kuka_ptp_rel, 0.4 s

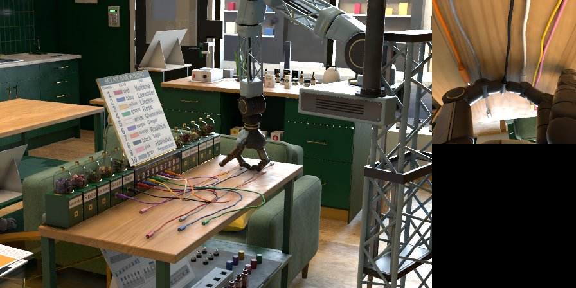R joints -5 59 -10 118 19 -5 -30, 607 -81 885, 12 -17 -98, 98 20 9, 5, tips 0 -15 158, 30 118 163, 0 13 159, -30 117 164. Torso joints 752. Base. Camera -1015 1937 1569, 65 -73 -22, -74 -67 2

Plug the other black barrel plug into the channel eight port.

PTP_REL {A1 -0.18, A2 -1.10, A3 -0.27, A4 0.68, A5 -0.10, A6 0.41, A7 -0.01}
GRIP(0.0)
SET_thumb({thumb_x 0.0, thumb_y 1.0, thumb_z 0.3})
SET_index({index_x 0.0, index_y -2.1, index_z 2.1})
SET_middle({middle_x 0.0, middle_y -2.6, middle_z -1.0})
SET_ring({ring_x 0.0, ring_y -1.2, ring_z 1.6})
